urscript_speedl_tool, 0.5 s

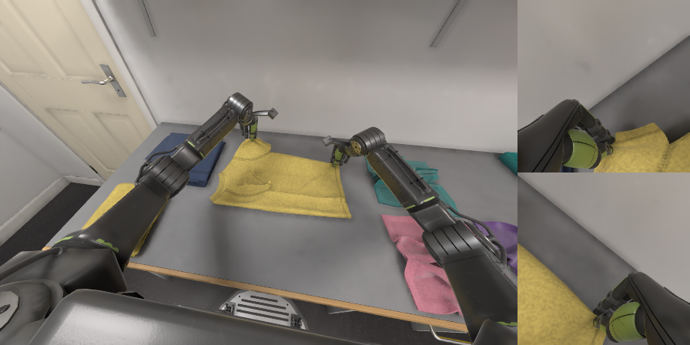R 307 504 492, -1 100 0, 16 0 99, 0, tips 15 40 125, 21 52 126, 4 49 125, -13 46 121, -28 49 110. L -26 460 602, 1 100 1, -14 1 -99, 0, tips 14 -41 124, 22 -50 126, 5 -51 125, -12 -46 122, -27 -49 109. Base. Head 9 49. Camera 1346, 0 75 66, 100 0 0

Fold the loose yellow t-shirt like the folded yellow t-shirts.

speedl(in_tool([-0.003, -0.036, -0.033, -0.05, 0.00, 0.00]), a=5) # right
rq_move(255) # right
set_thumb([0.000, 0.000, 0.000]) # right
set_index([0.000, 0.000, 0.000]) # right
set_middle([0.000, 0.000, 0.000]) # right
set_ring([0.000, 0.000, 0.000]) # right
set_little([0.000, 0.000, 0.000]) # right
speedl(in_tool([0.002, 0.096, -0.068, 0.04, -0.01, 0.00]), a=5) # left
rq_move(255) # left
set_thumb([0.000, 0.000, 0.000]) # left
set_index([0.000, 0.000, 0.000]) # left
set_middle([0.000, 0.000, 0.000]) # left
set_ring([0.000, 0.000, 0.000]) # left
set_little([0.000, 0.000, 0.000]) # left
set_base([0.000, 0.000, 0.000])
set_head([0.00, 0.00])
